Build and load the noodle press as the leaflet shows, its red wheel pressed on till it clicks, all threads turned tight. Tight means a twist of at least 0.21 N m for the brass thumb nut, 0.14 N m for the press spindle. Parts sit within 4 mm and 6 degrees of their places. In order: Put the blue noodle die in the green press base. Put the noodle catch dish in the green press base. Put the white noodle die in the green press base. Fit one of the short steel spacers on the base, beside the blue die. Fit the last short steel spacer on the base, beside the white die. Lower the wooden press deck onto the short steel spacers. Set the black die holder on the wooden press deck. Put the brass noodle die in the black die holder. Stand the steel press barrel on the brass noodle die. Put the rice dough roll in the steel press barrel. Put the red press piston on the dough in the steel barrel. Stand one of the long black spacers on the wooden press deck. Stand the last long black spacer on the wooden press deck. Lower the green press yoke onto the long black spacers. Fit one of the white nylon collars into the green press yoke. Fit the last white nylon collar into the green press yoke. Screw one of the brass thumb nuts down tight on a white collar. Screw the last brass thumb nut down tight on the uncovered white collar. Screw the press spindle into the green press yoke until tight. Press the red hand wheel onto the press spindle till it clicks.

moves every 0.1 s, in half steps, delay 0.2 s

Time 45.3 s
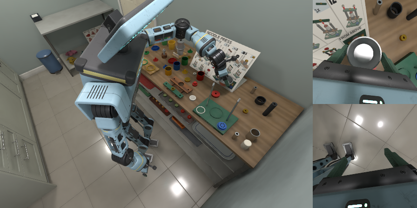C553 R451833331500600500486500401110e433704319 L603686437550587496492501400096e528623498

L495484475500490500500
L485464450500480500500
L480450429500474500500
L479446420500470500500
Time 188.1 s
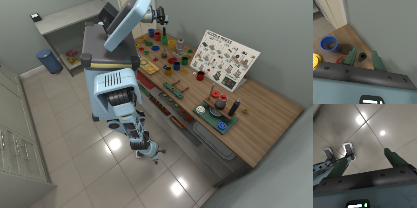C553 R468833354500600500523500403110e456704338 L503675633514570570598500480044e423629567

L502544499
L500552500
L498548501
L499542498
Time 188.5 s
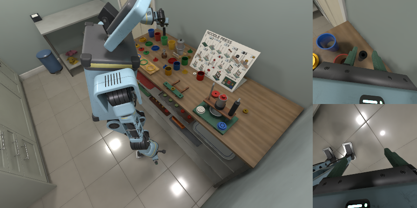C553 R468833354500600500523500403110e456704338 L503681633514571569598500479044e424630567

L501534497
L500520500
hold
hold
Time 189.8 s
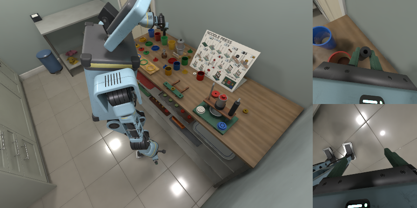C553 R468833354500600500523500403110e456704338 L503690633514571569598500479029e425633566

L500496500
L500472500
L500446500500500500495
L500440500
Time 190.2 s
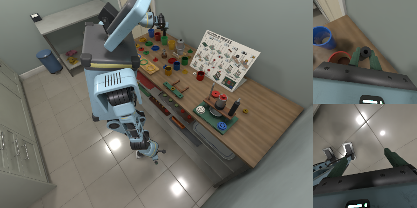C553 R468833354500600500523500403110e456704338 L503689633514571569598500479027e425633566

L502452499
L500474500
hold
L500498500
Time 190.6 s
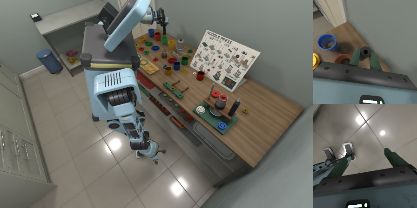C553 R468833354500600500523500403110e456704338 L503677633514571569598500479027e424630567

L500498500
L501494497500502500500
L507474483500512500500
L515450463499524498500
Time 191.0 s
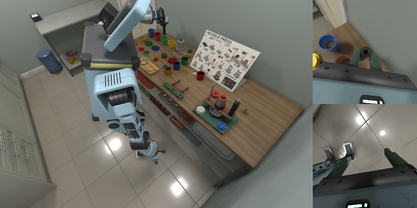C553 R468833354500600500523500403110e456704338 L503677633514571569598500479027e423630567

L522446434499530498500
L531454411500534500500
L537462399500536500500
L536466395500536500500
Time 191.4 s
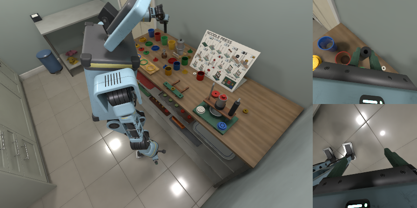C553 R468833354500600500523500403110e456704338 L506667622527571565592500462027e418627567

L535470393500536500500
L535474393500534500500
L535476393500532500500
L537478392498534501500e511494502
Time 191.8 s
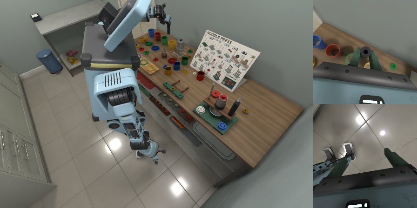C553 R468833354500600500523500403110e456704338 L514660599544570556579500438027e413626567

L537476392498534501500e516492501
L536476390500532500500e523494501
L534478391500532500500
L533480392500532500500
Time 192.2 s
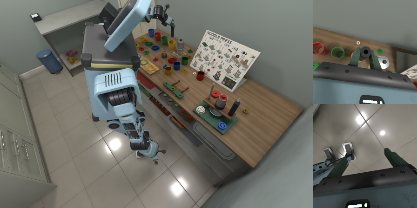C553 R468833354500600500523500403110e456704337 L522655575556571543561500421027e415625567

L534478391500532500500
L534476391500532500500
L533476390500534500500
L531476391500534500500e553492492
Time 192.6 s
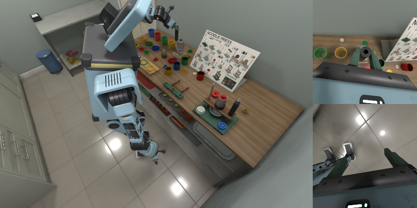C553 R468833354500600500523500403110e456704337 L529650551565571529540501408027e423624567

L531478391497532499500e556488490
L531478391497532499500e560486485
L530478392500532500500
L530476389500532500500
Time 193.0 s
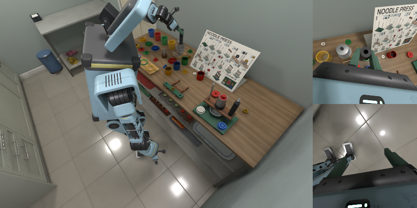C553 R468833354500600500523500403110e456704337 L536645526570571511515500401027e435623565

L530480389500532500500
L529476390499534498500
L529476390500534500500e568484465
L529476390500532500500e571480458
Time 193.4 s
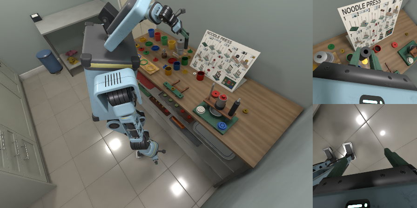C553 R468833354500600500523500403110e456704338 L542640501570571494491501400027e450621560

L529476390500532500500e569484455
L527478391499532498500e567488449
L527476391499532498500e565488446
L527478391500532500500e563488440
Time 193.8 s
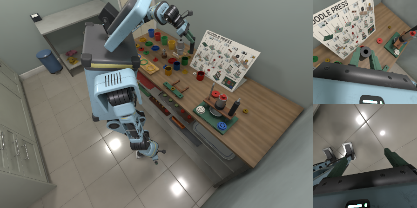C553 R468833354500600500523500403110e456704337 L549635477566571477466501406027e466617551

L527478391500532500500e560490436
L527476391499532498500e555490432
L525478392499532498500e554492426
L525474392499532498500e550488421
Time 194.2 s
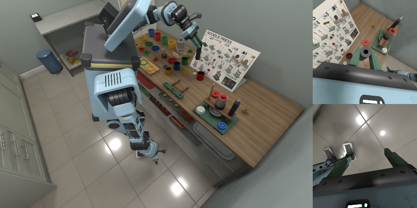C553 R468833354500600500523500403110e456704337 L555630453559571461444501417027e480614537

L525482392500532500500
L525482392500534500500
L524478391499534498500
L524484394499534498500
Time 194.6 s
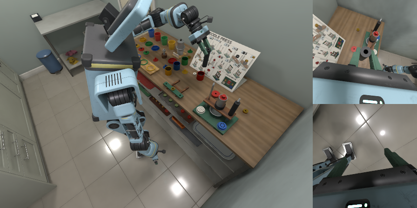C553 R468833354500600500523500403110e456704336 L560625428547571448425501434027e491613519

L523490396500534500500
L522498405500534500500
L515512431499528498500
L507522461499520498500
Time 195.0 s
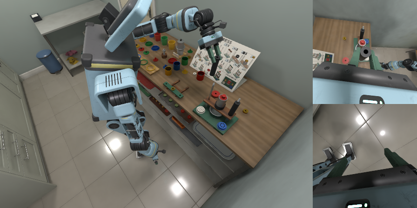C553 R468833354500600500523500403110e456704336 L565622405531572437410501456027e498611495

L504516488499510498500
L502506499
hold
hold
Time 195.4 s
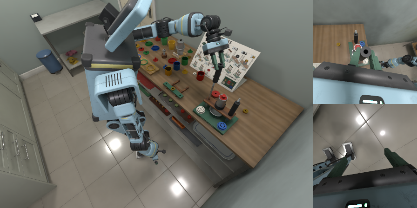C553 R468833354500600500523500403110e456704336 L567626397524571433405502468027e500613482

L499508503501500502500
L499516503
L499518503
L499516503
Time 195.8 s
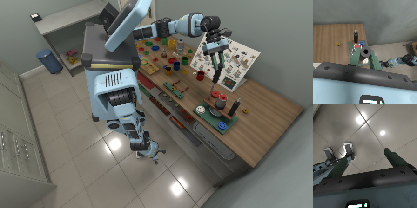C553 R468833354500600500523500403110e456704336 L566627397523571434405501468027e500613483

L498516501
L500514500
L500514500
L500512500
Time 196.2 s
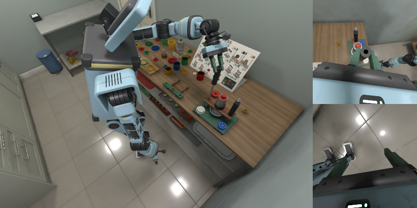C553 R468833354500600500523500403110e456704336 L566631397523571434405501468027e500616484

L501506502
hold
L500500500
hold
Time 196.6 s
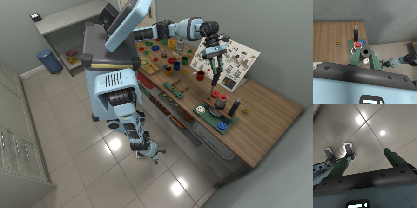C553 R468833354500600500523500403110e456704336 L566633398523571434405501468027e500617484

L500504500
L499520498
L499538498
L500554500
L500562500
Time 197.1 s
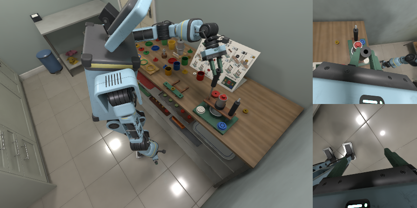C553 R468833354500600500523500403110e456704336 L566636397523571434405501468027e500618485

L500566500
L500566500
L500566500
L500564500
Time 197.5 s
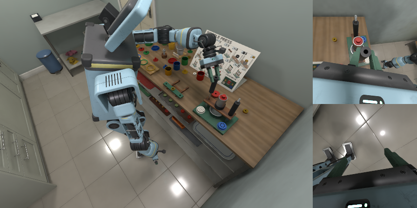C553 R468833354500600500523500403110e456704336 L566649397523571434405501468027e500626487

L500556500
L500546500
L500530500
L500520500
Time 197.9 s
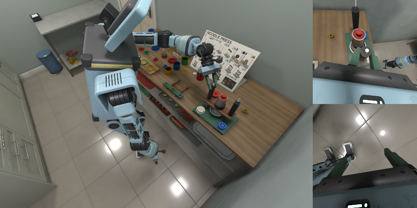C553 R468833354500600500523500403110e456704336 L567663398523571434405501468027e500634488

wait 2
L500502500
hold
L500502500500500500523
hold
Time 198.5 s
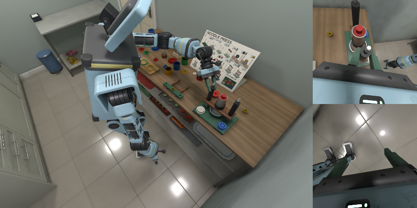C553 R468833354500600500523500403110e456704336 L567666398523571434405501468027e499636488

hold
hold
hold
hold
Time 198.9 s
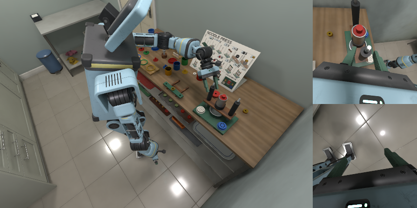C553 R468833354500600500523500403110e456704336 L567666398523571434405501468050e499637488

L500488500
L499464498
L499446498
L500442500
L488448508503498501500
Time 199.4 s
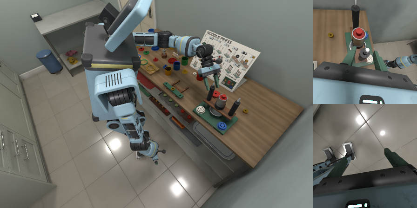C553 R468833354500600500523500403110e456704336 L566661397523571434405501468050e500635488

L470460520507496503500
L449480535509494506500
L429508549512492506500
L419524556515490507500
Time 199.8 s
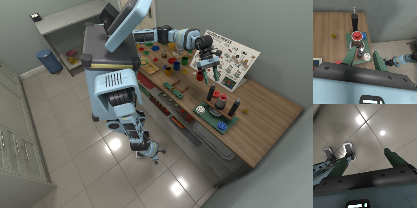C553 R468833354500600500523500403110e456704336 L562651400524574437406501466050e500628491

L415530556515490507500
L415530556516490509500
L413530558516490509500
L416532558516490509500
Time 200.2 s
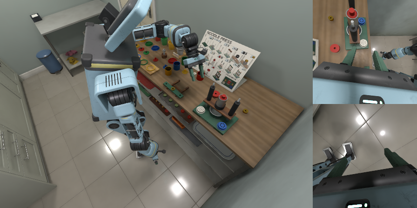C553 R468833354500600500523500403110e456704336 L544656412525581446409500459050e497626508

L419536559516490509500
L422542559516490509500
L426550558517490510500
L438564555517490510500
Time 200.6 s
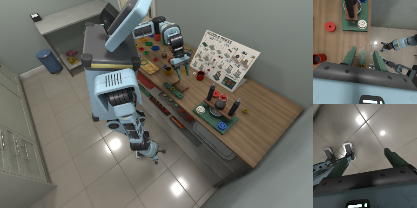C553 R468833354500600500523500403110e456704336 L526663425524588458413501451050e492625521

L457580547517490510500
L473592535514490510500e493528507
L484594523514490510500e498532494
L492582513513492508500e504534485
